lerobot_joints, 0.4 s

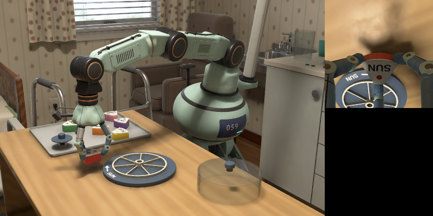R joints 74 70 29 11 76 156, 172 -693 64, 1 -3 -100, -62 78 -3, 60, tips 0 -37 147, 32 18 147, -35 20 147. Torso joints 192. Base. Camera 1269 -1108 556, -81 50 -30, 52 85 0
{"j1.pos": 74.0, "j2.pos": 70.0, "j3.pos": 28.9, "j4.pos": 10.5, "j5.pos": 76.3, "j6.pos": 155.5, "grip.pos": 42, "thumb_x.pos": 0.0, "thumb_y.pos": -36.9, "thumb_z.pos": 146.6, "index_x.pos": 32.1, "index_y.pos": 17.8, "index_z.pos": 146.5, "middle_x.pos": -35.1, "middle_y.pos": 20.2, "middle_z.pos": 146.7, "t1.pos": 191.9, "forward.pos": 0.0, "left.pos": 0.0, "turn_left.pos": 0.0}

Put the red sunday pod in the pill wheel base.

{"j1.pos": 70.5, "j2.pos": 61.8, "j3.pos": 41.2, "j4.pos": 10.6, "j5.pos": 71.8, "j6.pos": 146.9, "grip.pos": 32, "thumb_x.pos": 0.0, "thumb_y.pos": -32.4, "thumb_z.pos": 145.6, "index_x.pos": 26.6, "index_y.pos": 16.0, "index_z.pos": 145.2, "middle_x.pos": -26.6, "middle_y.pos": 15.2, "middle_z.pos": 144.6, "t1.pos": 191.9, "forward.pos": -0.1, "left.pos": 0.2, "turn_left.pos": 0.0}
